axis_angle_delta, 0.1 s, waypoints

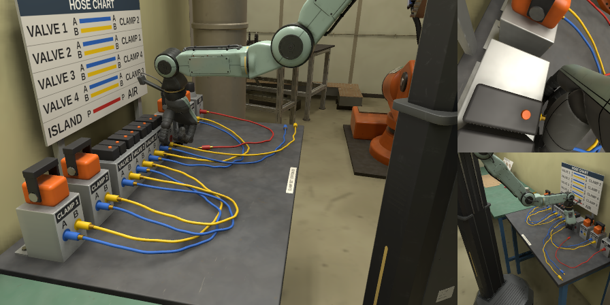R 449 463 41, -27 37 -89, 56 -69 -46, 13, tips 21 34 128, 23 79 130, 8 53 89, -13 49 79. Base. Camera -587 653 462, 86 -32 -39, -35 -94 0

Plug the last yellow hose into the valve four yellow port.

position: 0.2 -1.8 1.7; rotation: -0.57 0.20 0.79 0.2; gripper: 1.2; thumb: 0.3 0.1 0.0; index: 0.0 0.1 0.0; middle: 0.0 0.0 0.0; ring: 0.0 0.0 0.0
base: 0.0 0.0 0.0
